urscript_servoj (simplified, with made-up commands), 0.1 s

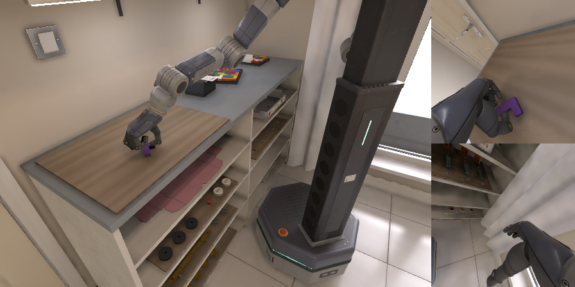R joints -24 17 143 51 25 -59 -136, 219 -331 625, -1 0 -100, 100 1 -1, 96, tips 15 -12 123, 21 106 124, 4 106 125, -13 107 122, -28 104 102. L joints 85 42 56 58 -11 -55 -40, -89 739 894, 0 0 -100, 13 -99 0, 18, tips 17 -24 106, 17 -70 108, 7 -44 74, -10 -40 66, -21 -39 59. Torso joints 718. Base. Camera -752 648 1327, 81 -17 -56, -23 -97 -4
right: servoj([-0.4195, 0.2986, 2.4918, 0.8854, 0.4419, -1.0225, -2.3762])
right: rq_move(0)
right: set_thumb([0.015, -0.012, 0.123])
right: set_index([0.021, 0.106, 0.124])
right: set_middle([0.004, 0.106, 0.125])
right: set_ring([-0.013, 0.107, 0.122])
right: set_little([-0.028, 0.104, 0.102])
left: servoj([1.4906, 0.7402, 0.9799, 1.0052, -0.1958, -0.9680, -0.7064])
left: rq_move(208)
left: set_thumb([0.017, -0.024, 0.106])
left: set_index([0.017, -0.070, 0.108])
left: set_middle([0.007, -0.044, 0.074])
left: set_ring([-0.010, -0.040, 0.066])
left: set_little([-0.021, -0.039, 0.059])
set_torso([0.718])
set_base([0.000, 0.000, 0.0000])

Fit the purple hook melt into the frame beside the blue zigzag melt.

left: servoj([1.4992, 0.7323, 0.9804, 0.9740, -0.1873, -0.9337, -0.7127])
left: set_ring([-0.010, -0.040, 0.065])
set_base([0.000, 0.000, -0.0002])
